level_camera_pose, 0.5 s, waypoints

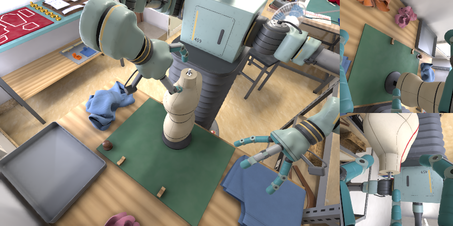R 30 330 373, 50 75 43, -30 -31 90, 84, tips 0 -50 147, 43 25 147, -43 25 147. L 255 459 153, -71 63 -31, -58 -77 -25, 142, tips 0 88 143, 76 -43 144, -76 -43 144. Base. Camera 767, 5 82 58, 100 -6 0
R508582343550575543470469590084t500500500i500500500m500500500 L564615288429563469442423475142t500500500i500500500m500500500 B500500500

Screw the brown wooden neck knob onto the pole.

R487598340539585534454486588083 Lt500500501i501499500
